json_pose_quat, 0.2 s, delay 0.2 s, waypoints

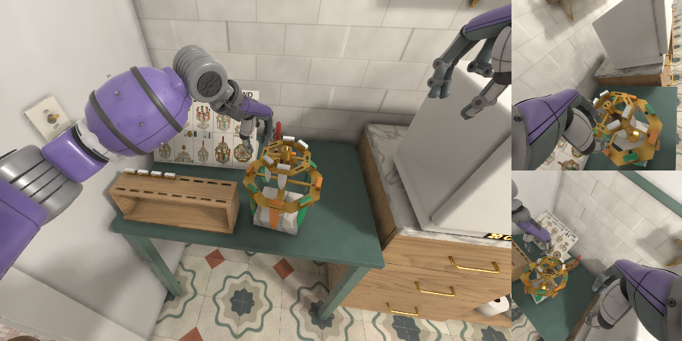R 460 -221 1242, 0 0 -100, 97 25 0, 41, tips 15 19 124, 23 75 125, 7 75 126, -10 40 66. L 548 71 1056, 1 -2 -100, -78 63 -2, 27, tips 15 -26 125, 24 -68 125, 7 -68 126, -10 -40 65. Base. Camera 123 11 1400, 70 10 -71, 14 -99 0
{"right": {"position": [0.460, -0.221, 1.242], "rotation": [0.001, -0.613, -0.790, 0.000], "gripper": 0.041, "thumb": [0.015, 0.019, 0.124], "index": [0.023, 0.075, 0.125], "middle": [0.007, 0.075, 0.126], "ring": [-0.010, 0.040, 0.066]}, "left": {"position": [0.548, 0.071, 1.056], "rotation": [0.002, -0.430, 0.903, -0.012], "gripper": 0.027, "thumb": [0.015, -0.026, 0.125], "index": [0.024, -0.068, 0.125], "middle": [0.007, -0.068, 0.126], "ring": [-0.010, -0.040, 0.065]}, "base": [0.000, 0.000, 0.000]}

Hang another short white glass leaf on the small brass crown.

{"right": {"position": [0.460, -0.221, 1.243], "rotation": [-0.005, -0.613, -0.790, -0.006], "gripper": 0.042, "thumb": [0.015, 0.018, 0.124], "middle": [0.007, 0.074, 0.126]}, "left": {"position": [0.556, 0.162, 1.031], "rotation": [0.001, -0.526, 0.851, -0.007], "thumb": [0.015, -0.025, 0.125], "index": [0.024, -0.068, 0.126]}}
